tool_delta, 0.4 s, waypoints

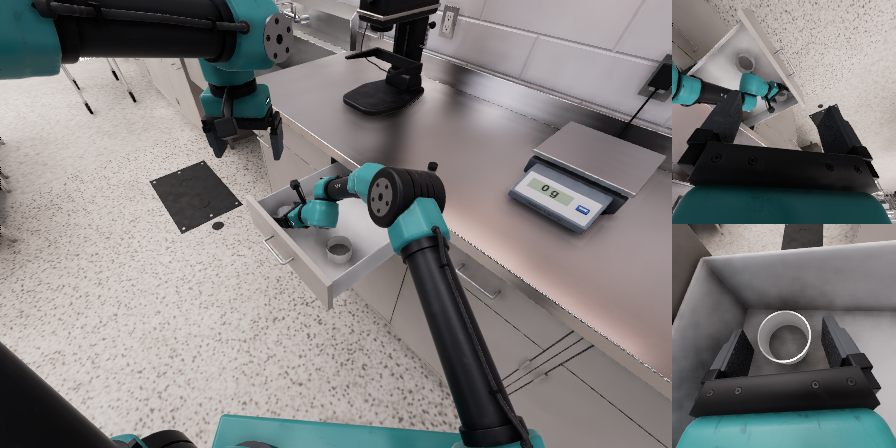R -164 723 713, -68 50 54, 63 1 78, 85. L -155 297 457, 0 100 0, -100 0 7, 94. Camera 762, 0 74 68, 100 0 0

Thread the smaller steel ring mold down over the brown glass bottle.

R496500515500500500500 L500500500
